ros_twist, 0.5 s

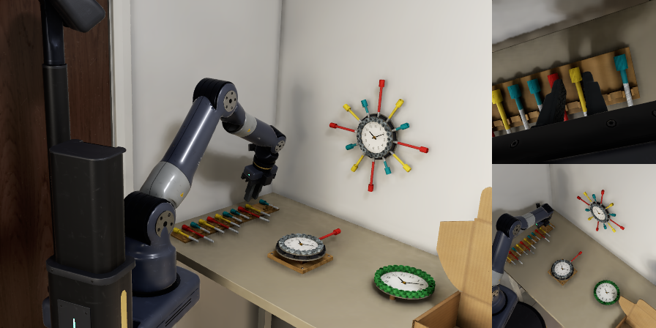R 631 -39 856, 13 32 -94, 93 -38 0, 24. Camera -1163 -767 1607, 88 37 -31, 40 -92 4

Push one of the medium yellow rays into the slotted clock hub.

twist: {linear: {x: 0.011, y: 0.022, z: -0.059}, angular: {x: 0.00, y: 0.00, z: 0.00}}
gripper: {position: 0.024}
